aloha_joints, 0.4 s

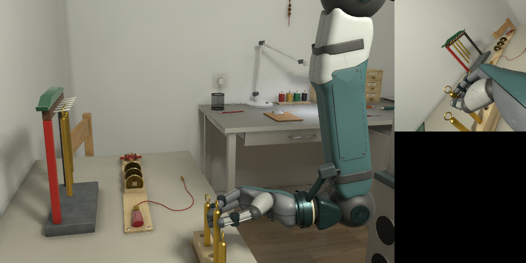R joints 101 96 95 -97 87, -10 -533 918, 44 -90 -9, -90 -44 0, 8, tips 15 34 125, 21 57 125, 4 57 126. Torso joints 868. Base. Camera 557 -697 1217, -94 21 -25, 22 98 0
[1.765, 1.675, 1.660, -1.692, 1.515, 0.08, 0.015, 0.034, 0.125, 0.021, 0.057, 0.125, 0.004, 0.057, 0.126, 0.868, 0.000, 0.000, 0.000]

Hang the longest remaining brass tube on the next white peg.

[1.766, 1.531, 1.800, -1.686, 1.515, 0.00, 0.015, 0.043, 0.122, 0.020, 0.054, 0.124, 0.004, 0.052, 0.124, 0.868, 0.000, 0.000, 0.000]
